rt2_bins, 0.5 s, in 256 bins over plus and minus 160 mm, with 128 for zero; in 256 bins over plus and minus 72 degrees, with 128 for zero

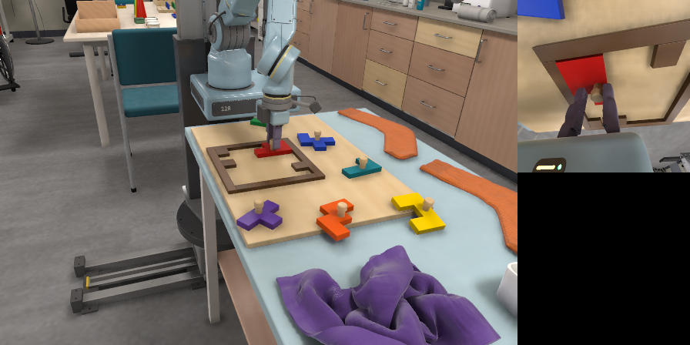R 553 -20 45, 1 0 -100, 100 7 1, 25. Camera 1371 -343 437, -83 29 -47, 32 95 1

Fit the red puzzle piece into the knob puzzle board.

0 128 128 145 128 128 128 168
